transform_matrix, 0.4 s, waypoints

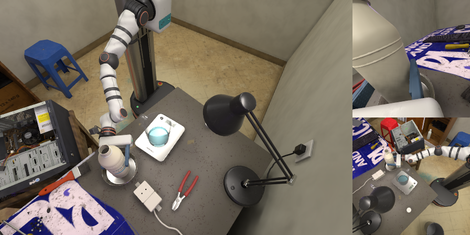R 365 -762 862, 64 -77 0, -77 -64 0, 77. Camera 669 -783 1515, -25 47 -84, 84 54 5
matrix: -0.004 -0.766 0.642 0.365 0.001 -0.642 -0.766 -0.762 1.000 -0.002 0.004 0.862; gripper: 0.077

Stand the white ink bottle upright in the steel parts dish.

matrix: 0.000 -0.766 0.643 0.365 -0.001 -0.643 -0.766 -0.763 1.000 -0.001 -0.001 0.861; gripper: 0.093
